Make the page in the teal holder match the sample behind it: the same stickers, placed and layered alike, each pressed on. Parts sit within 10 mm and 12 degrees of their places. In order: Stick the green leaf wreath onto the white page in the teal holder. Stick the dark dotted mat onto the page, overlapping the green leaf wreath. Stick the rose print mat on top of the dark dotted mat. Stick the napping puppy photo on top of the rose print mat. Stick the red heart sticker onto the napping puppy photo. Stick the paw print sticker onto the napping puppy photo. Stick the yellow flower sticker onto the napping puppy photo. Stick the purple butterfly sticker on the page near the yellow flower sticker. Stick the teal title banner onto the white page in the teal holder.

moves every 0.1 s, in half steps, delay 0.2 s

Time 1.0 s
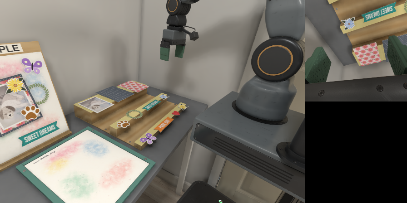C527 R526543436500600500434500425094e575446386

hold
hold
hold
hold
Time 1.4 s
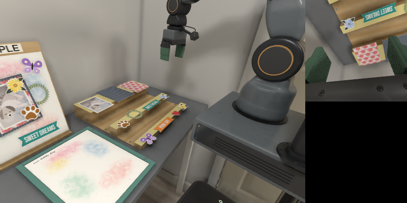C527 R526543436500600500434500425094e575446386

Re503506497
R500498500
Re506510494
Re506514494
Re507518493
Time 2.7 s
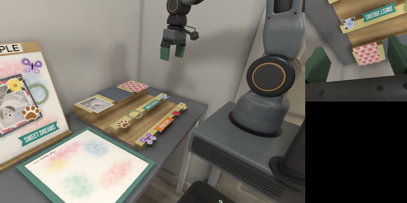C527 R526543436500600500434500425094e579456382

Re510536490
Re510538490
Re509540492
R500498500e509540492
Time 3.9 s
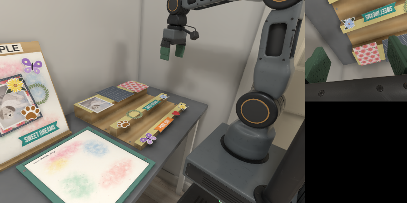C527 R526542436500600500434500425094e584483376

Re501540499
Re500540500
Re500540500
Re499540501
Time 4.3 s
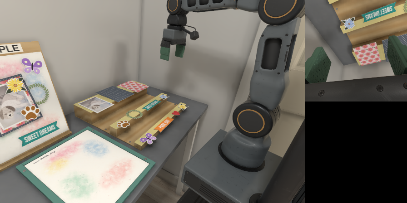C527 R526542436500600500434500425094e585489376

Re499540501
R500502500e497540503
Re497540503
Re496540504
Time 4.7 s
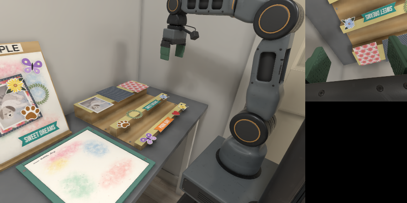C527 R526542436500600500434500425094e584498376

Re496542504
Re494542506
Re493542507
Re493542507
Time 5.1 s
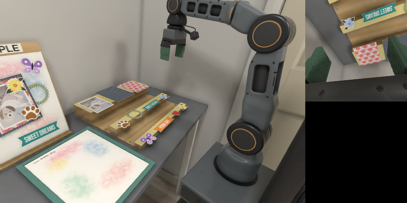C527 R526542436500600500434500425094e584507377

Re493538507
Re493532507
R500502500e494528506
Re494524506
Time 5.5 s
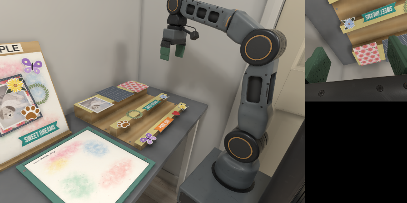C527 R526542436500600500434500425094e582516378

Re494522506
Re496518504
R500502500e496516504
Re497514503
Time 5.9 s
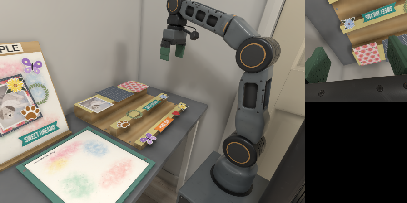C527 R526542436500600500434500425094e581522379

hold
hold
hold
hold
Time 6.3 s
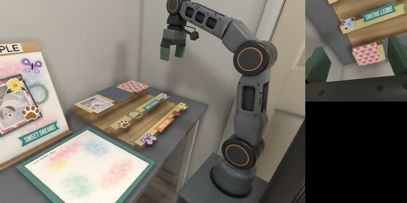C527 R526543436500600500434500425094e580524380

R499504499500498500500
R487514490500484500500
R476524479500468500500
R470530473500462500500
R473532473500462500500
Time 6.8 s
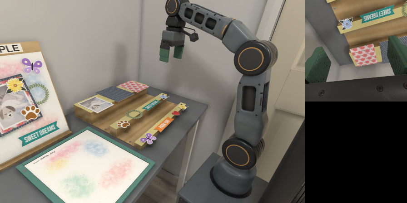C527 R524545434500600500441500419094e580524380

R472532474500462500500
R470530473500462500500
R470530473500462500500
R472530474500462500500
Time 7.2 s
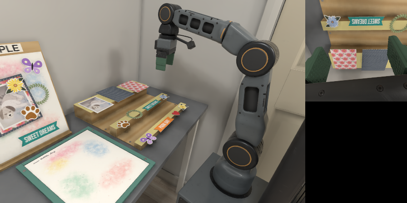C527 R518551428501600500466500406094e581524378

R472530474499462501500
R470530473499462501500
R472530472500462500500
R470532473500462500482
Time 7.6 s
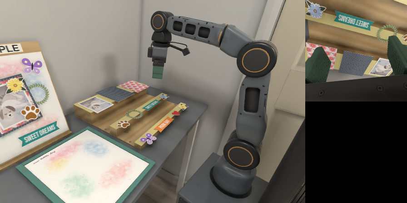C527 R511558423501600500495500400094e580524377

R472532474500462500500
R472530474500462500500
R472530474500462503500
R470530473499462501500
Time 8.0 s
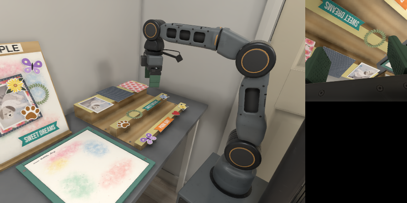C527 R505565417501600500524500403092e578524376

R472530472500462500500
R472532474500462500500
R473532476500462500500
R473534476500462500500
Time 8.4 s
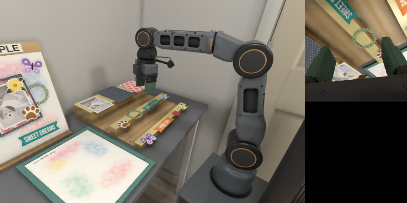C527 R498572410500600500554500416076e575525376

R476536476500462500500
R477540480499462501500
R482544484499462501500
R486544486500464500500
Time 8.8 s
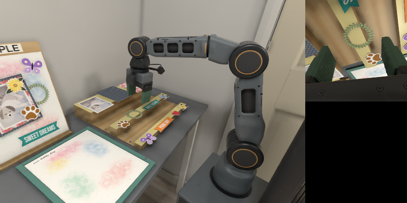C527 R493579405501600500574500433076e572525376

R490544490501474501500
R496542496501486501500
R499524499500494500500
R500508500
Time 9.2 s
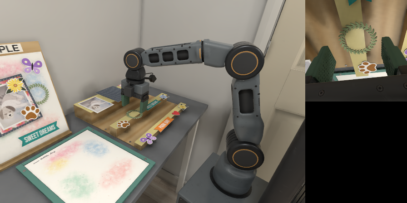C527 R490589403500600500587500451076e570526376

R500500500
hold
hold
hold
R504512499
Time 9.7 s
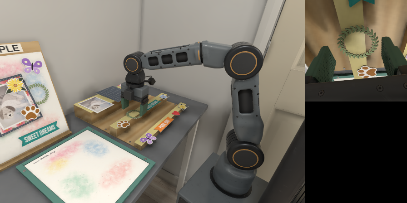C527 R490591403500600500588500453076e569526377

R507522499500498500500
R504522501
R501516501
R500508500
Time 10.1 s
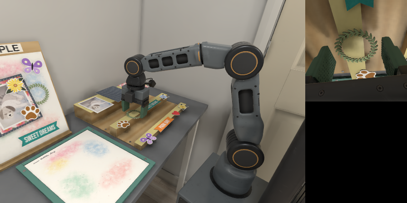C527 R491594403500600500588500453076e569526376

hold
hold
R500500500500500500493
hold
hold
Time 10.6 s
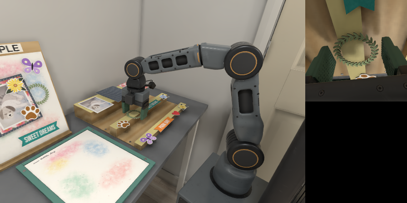C527 R491596403500600500588500453076e569526377

hold
hold
hold
R500486497
R497470492
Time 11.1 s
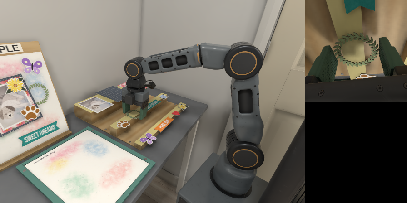C527 R491596403500600500588500453069e569526377

R490458473
R482458453
R473464431
R469474415
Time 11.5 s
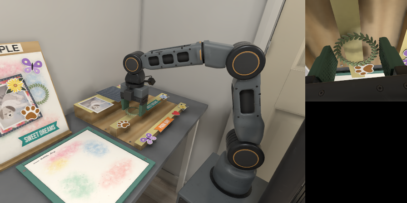C527 R490589399500600500588500453069e570526376

R468482414
R470486422
R476490436
R483494455
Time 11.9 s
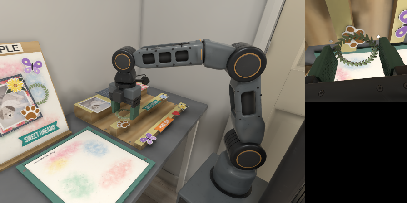C527 R483584381500600501588500453069e567526372

R490496476
hold
hold
hold
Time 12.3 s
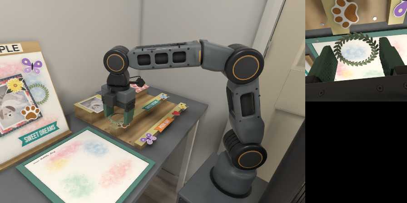C527 R480582373500600501588500453069e564527370

hold
R486510477499500501500
R470520453
R459534433
R456546428
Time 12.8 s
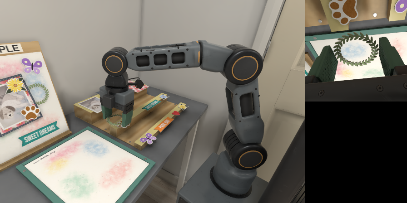C527 R477585368500600500588500453069e562528369

R462560439499500499500
R473566459
R486556477499500501500
R496544490
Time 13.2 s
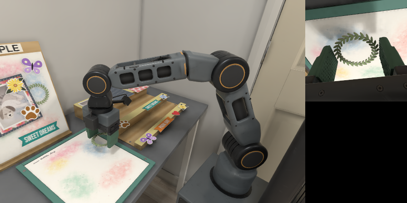C527 R470595356501600500588499453069e554532366

R500530500
R500518500
R500506500
R500504500
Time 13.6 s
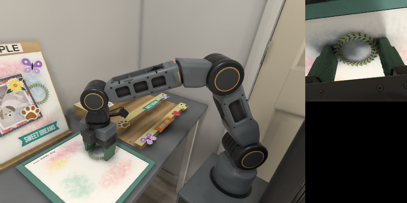C527 R469603354500600499588500453069e550534364

hold
hold
R500502500
R500500500500500500508
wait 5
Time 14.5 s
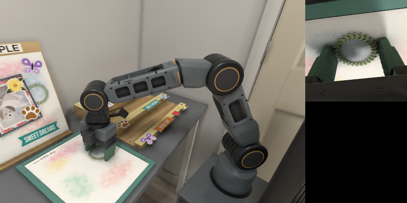C527 R469603354500600500588500453073e550534364

R500498500
R500492500
R503488500
R511492494
R518500490
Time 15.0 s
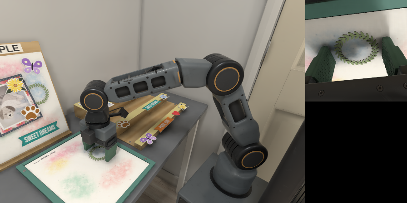C527 R469603354500600499588500453077e550534364

R514504492
R506504497
hold
R501504501
